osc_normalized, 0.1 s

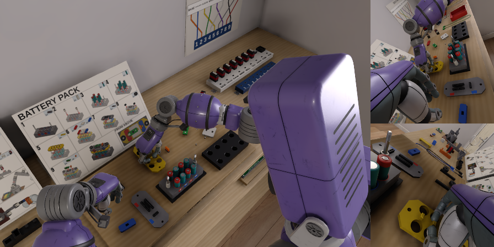R 619 -25 28, 0 0 -100, 2 100 0, 3, tips 18 33 106, 18 58 108, 7 44 65, -10 42 57. L 487 208 184, 0 0 -100, -46 89 0, 19, tips 15 -30 124, 24 -63 125, 6 -64 125, -10 -40 66. Base. Camera 108 333 889, 47 -49 -73, -70 -71 3

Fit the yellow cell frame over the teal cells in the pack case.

[-0.018, 0.000, 0.055, -0.001, 0.000, -0.098, 1.00, 0.000, 0.000, 0.000, 0.000, 0.000, 0.000, 0.000, 0.006, -0.003, 0.000, 0.006, -0.007, 0.000, 0.000, 0.000, 0.000, 0.000, 0.000, 0.60, 0.000, 0.000, 0.000, 0.000, 0.000, 0.000, 0.000, 0.000, 0.000, 0.000, 0.000, 0.000, 0.000, 0.000, 0.000]
